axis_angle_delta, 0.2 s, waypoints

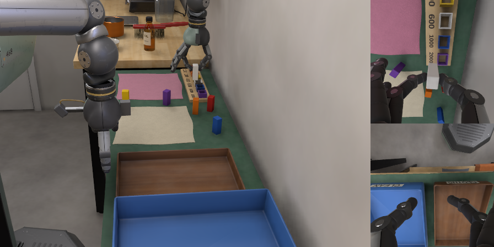R 451 -310 160, 0 0 -100, -26 97 0, 52, tips 0 -35 145, 23 103 129, 0 34 147, -23 103 129. L 613 331 131, 1 -1 -100, 99 14 0, 14, tips 0 17 145, 23 -81 144, 0 -14 146, -23 -81 144. Base. Camera 667 -1041 664, -5 87 -49, 100 8 3

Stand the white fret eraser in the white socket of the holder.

right position: 0.0 0.0 0.0; gripper: 5.2; thumb: 0.0 0.1 0.0; index: 0.0 0.0 0.0; middle: 0.0 0.0 0.0; ring: 0.0 0.0 0.0
left position: 0.3 6.1 -0.1; rotation: 0.09 0.00 1.00 2.2; gripper: 0.0; thumb: 0.0 -1.3 -0.5; index: 0.0 0.0 0.0; middle: 0.0 1.9 -0.8; ring: 0.0 0.0 0.0
base: 0.0 0.0 0.0
